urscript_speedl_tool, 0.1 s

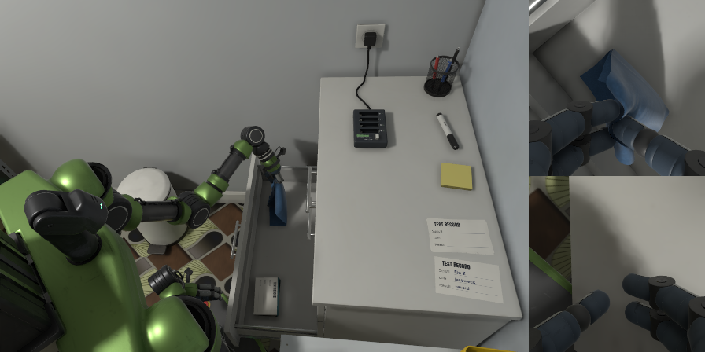R -319 1378 485, 79 61 6, 61 -79 5, 10, tips 0 -14 146, 12 13 147, -12 13 147. L -96 1293 920, 7 100 4, 66 -1 -75, 0, tips 0 6 143, 12 -7 145, -12 -7 145. Camera 1480, -9 81 59, 99 11 0

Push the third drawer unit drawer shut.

speedl(in_tool([0.000, 0.000, 0.000, 0.00, 0.00, 0.00]), a=5) # right
rq_move(236) # right
set_thumb([0.000, 0.000, 0.000]) # right
set_index([0.000, 0.000, 0.000]) # right
set_middle([0.000, 0.000, 0.000]) # right
speedl(in_tool([0.021, 0.016, -0.219, -0.17, 0.34, -0.05]), a=5) # left
rq_move(255) # left
set_thumb([0.000, 0.000, 0.000]) # left
set_index([0.000, 0.000, 0.000]) # left
set_middle([0.000, 0.000, 0.000]) # left
